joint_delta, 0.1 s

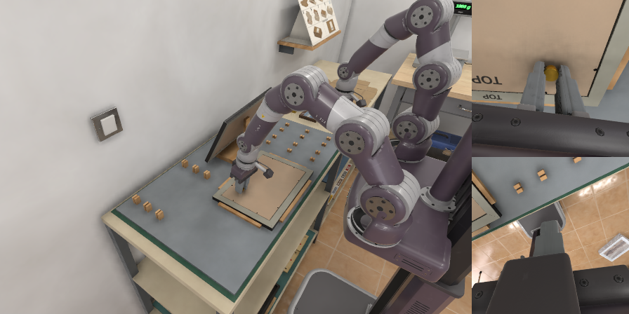R joints 16 1 15 129 0 35 0, 315 -262 180, 0 0 -100, -27 -96 0, 0. L joints -7 39 18 96 -1 20 0, 496 139 42, 13 -1 -99, 12 99 0, 18. Torso joints 765. Base. Camera 94 747 758, 45 -64 -62, -82 -58 0

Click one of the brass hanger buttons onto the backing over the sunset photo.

R500501500499500500500500 L499503502499499497502482 B500500500
